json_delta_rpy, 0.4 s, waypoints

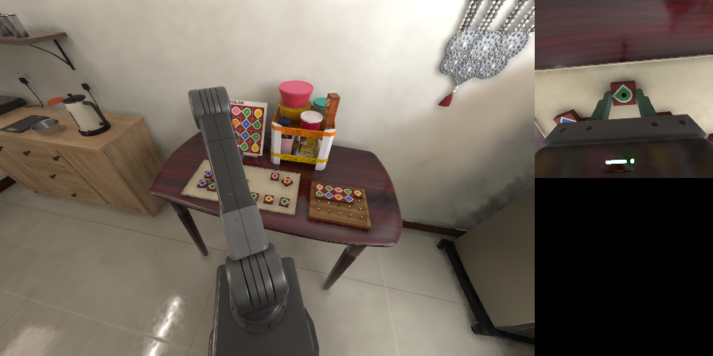R 694 82 28, 0 0 -100, -32 -95 0, 44. Base. Camera -87 -9 734, 70 -8 -71, -11 -99 0

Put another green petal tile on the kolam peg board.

{"arm": {"position": {"x": -0.4, "y": -1.4, "z": 28.2}, "grip": 0.30}, "base": {"forward": -0.2, "left": -0.1, "turn_left": 0.0}}
